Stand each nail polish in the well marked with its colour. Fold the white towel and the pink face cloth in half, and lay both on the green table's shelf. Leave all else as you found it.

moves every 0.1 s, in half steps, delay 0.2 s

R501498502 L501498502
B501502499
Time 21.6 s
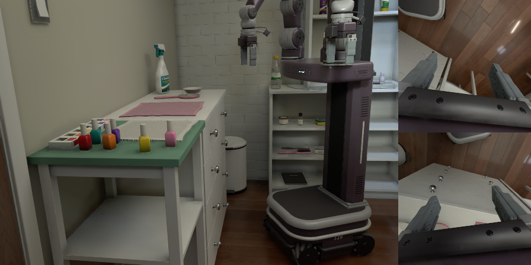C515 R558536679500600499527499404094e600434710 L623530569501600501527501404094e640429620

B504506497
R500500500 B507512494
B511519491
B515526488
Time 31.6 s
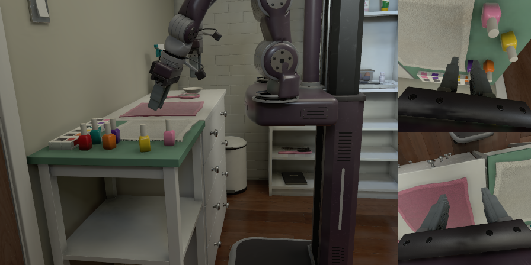C515 R497537586500600499485499401060e554442594 L472551500459590513470500404036e538444500

L543510460
L520518477
L507514490
L503506497499498498503
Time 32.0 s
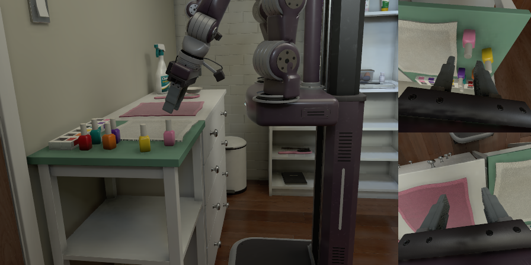C515 R498537586500600499485499401060e554442594 L481552492459590513470500404036e543444499

hold
hold
hold
hold
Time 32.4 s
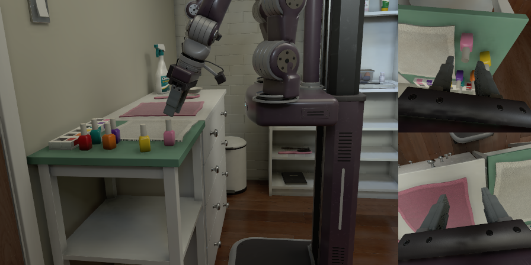C515 R498537586500600499485499401060e554442594 L481553492460591512471500404039e543444498

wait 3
L502496501
hold
hold
L500500500
L500502500500500500497
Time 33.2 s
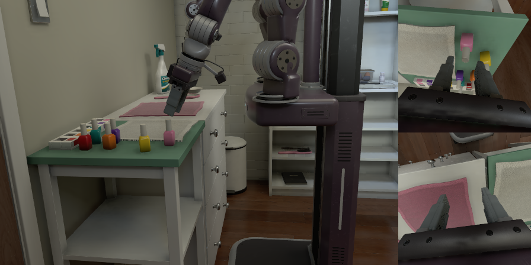C515 R498537586500600499485499401060e554442594 L482552492460591512471500404039e543444499

L496512501
L492522502
L487534504
L485540504499502502496e464524492
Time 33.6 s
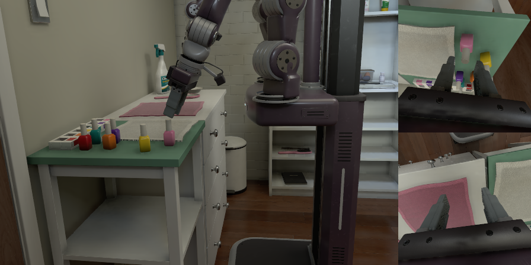C515 R498537586500600499485499401060e554442594 L481555492460591512471500404036e541446498

Re502500499 L487536504e469526492
L490528503
L494514502
hold
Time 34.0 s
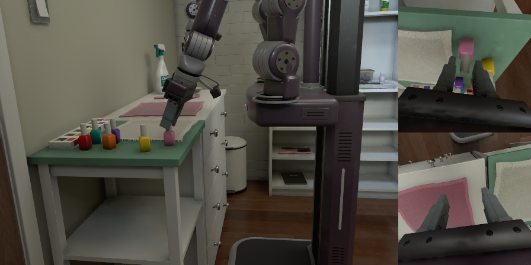C515 R497537586500600499485499401060e554442594 L477563492460591512470500405032e534451496

hold
L502498501500500500477
hold
L502498499
hold
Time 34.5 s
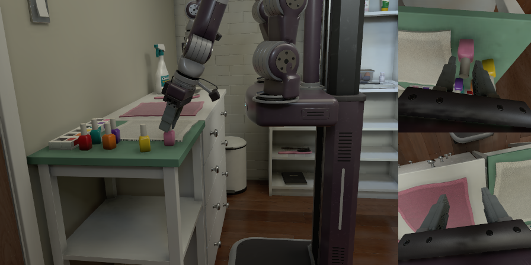C515 R498537586500600499485499401060e554442594 L477564493459591512470500405016e534452496

hold
hold
L500476500
L497452503
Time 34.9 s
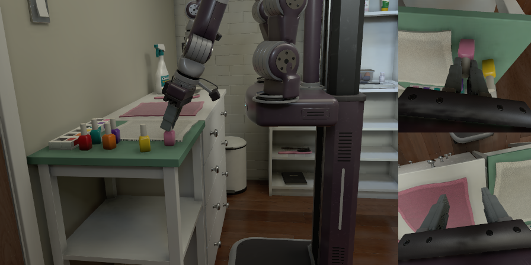C515 R498537586500600499485499401060e554442594 L477564493459590513470500405015e534452496

L480442525
L462444549
L443464569502502499500
L430486583
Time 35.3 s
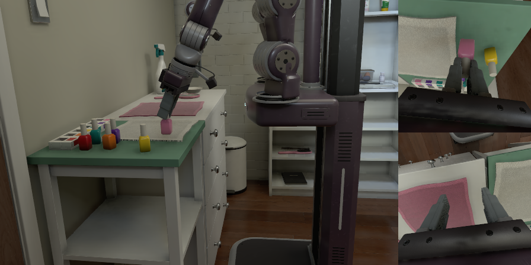C515 R498537586500600499485499401060e554442594 L473553497460591512471499404015e536444499

L424496589502502501500
L424494589
L424492589
L424492591502502501500
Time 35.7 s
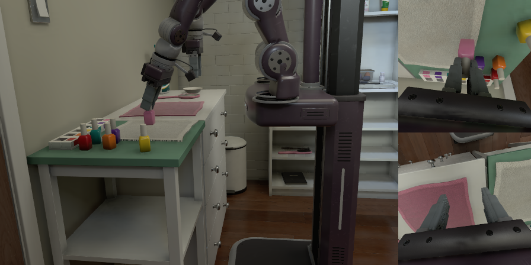C515 R497537586500600499485499401060e554442594 L457552514460591512470500405015e524446505

L426494590
L426496590501502502500
L428496590501502502500
L428498588
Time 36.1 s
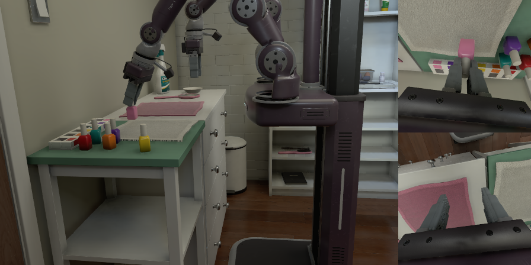C515 R497537587500600499485499401060e554442594 L441552533461591513469499405015e513452513

L427498586502502501500
L427498584
L423504572
L421510556
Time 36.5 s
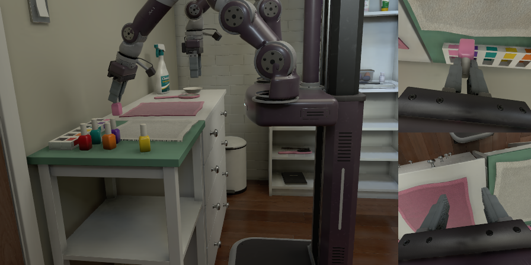C515 R497537587500600499485499401060e554442594 L425552551461591513468500405015e502463523

L433514534
L451514518
L473506508
L492500500501502502500
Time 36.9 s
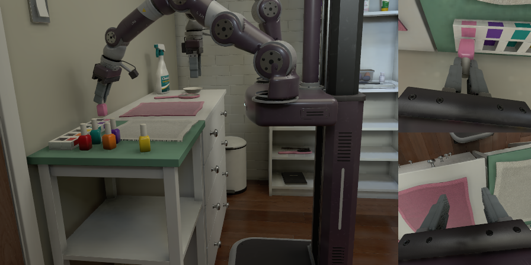C515 R497538587500600499485499401060e554442594 L410555559461591513468500405015e493476528

hold
hold
L501506498
L501514496
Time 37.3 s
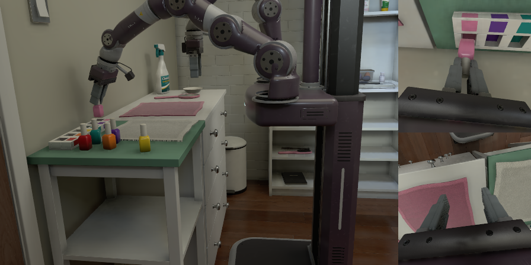C515 R498537587500600499485499401060e554442594 L409555559460591514467500406015e492477528

L503518495
L503520497
L502522499
L502524499
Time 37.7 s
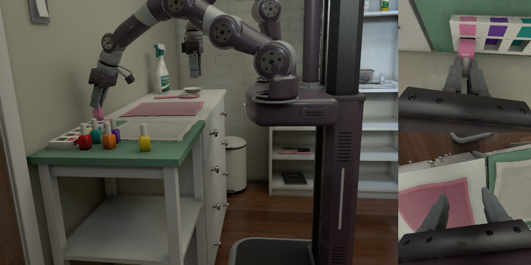C515 R497537587500600499485499401060e554442594 L409559559460591514467500406015e491478528

L502516499
hold
hold
L502498499500500500515
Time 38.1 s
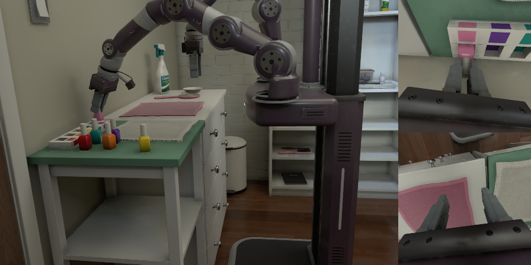C515 R498537587500600499485499401060e554442594 L409562559460591514467500406016e490480528

L506490498500500500520
L513462494
L523434487500498500500
L540432465
